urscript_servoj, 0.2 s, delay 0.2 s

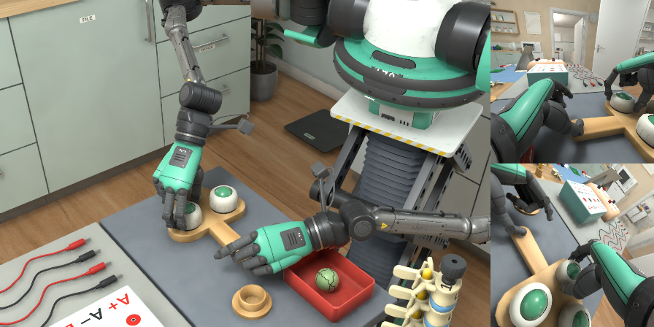R joints 92 72 -102 123 47 -50 55, 480 -216 42, 0 0 -100, 97 23 0, 48, tips 17 14 125, 24 77 126, 6 77 125, -10 43 56, -22 41 51. L joints 27 26 -48 106 16 -25 59, 506 -81 41, 19 -75 -64, -91 11 -40, 34, tips 17 -14 121, 15 -83 126, 7 -44 74, -10 -41 66, -22 -39 59. Torso joints 226. Base. Camera 1106 372 767, -66 -48 -58, -59 81 1
servoj([1.6029, 1.2559, -1.7842, 2.1511, 0.8270, -0.8693, 0.9517]) # right
rq_move(128) # right
set_thumb([0.017, 0.014, 0.125]) # right
set_index([0.024, 0.077, 0.126]) # right
set_middle([0.006, 0.077, 0.125]) # right
set_ring([-0.010, 0.043, 0.056]) # right
set_little([-0.022, 0.041, 0.051]) # right
servoj([0.4716, 0.4480, -0.8319, 1.8454, 0.2793, -0.4327, 1.0231]) # left
rq_move(164) # left
set_thumb([0.017, -0.014, 0.121]) # left
set_index([0.015, -0.083, 0.126]) # left
set_middle([0.007, -0.044, 0.074]) # left
set_ring([-0.010, -0.041, 0.066]) # left
set_little([-0.022, -0.039, 0.059]) # left
set_torso([0.226])
set_base([0.000, 0.000, 0.0000])

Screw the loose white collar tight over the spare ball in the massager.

servoj([1.6032, 1.2470, -1.7822, 2.1447, 0.8163, -0.8874, 0.9725]) # right
rq_move(168) # right
set_thumb([0.029, 0.049, 0.115]) # right
set_index([0.020, 0.062, 0.123]) # right
set_middle([0.006, 0.063, 0.121]) # right
servoj([0.4674, 0.4478, -0.8364, 1.8335, 0.2739, -0.4265, 1.0175]) # left
rq_move(128) # left
set_thumb([0.008, 0.000, 0.120]) # left
set_index([0.016, -0.084, 0.126]) # left
set_little([-0.021, -0.039, 0.059]) # left
set_base([0.000, 0.000, -0.0002])
